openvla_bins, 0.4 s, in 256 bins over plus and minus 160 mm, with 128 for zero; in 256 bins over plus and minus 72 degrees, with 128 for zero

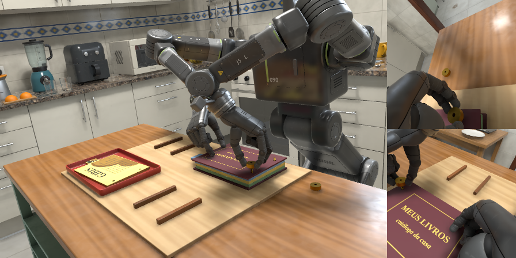R 68 54 977, 49 87 -1, -54 30 -79, 33, tips 15 14 124, 15 80 126, 6 44 74, -10 40 66, -21 39 60. L 139 80 818, 12 95 29, -93 0 37, 17, tips 15 -31 123, 24 -64 125, 6 -63 124, -10 -43 55, -22 -42 51. Base. Camera 395, -12 -95 -29

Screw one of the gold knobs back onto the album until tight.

128 128 128 128 128 128 89 128 128 128 128 128 127 128 128 128 128 128 128 128 128 128 128 135 130 128 128 128 6 128 128 128 128 128 128 128 128 128 128 128 128 128 128 128 128 128 128
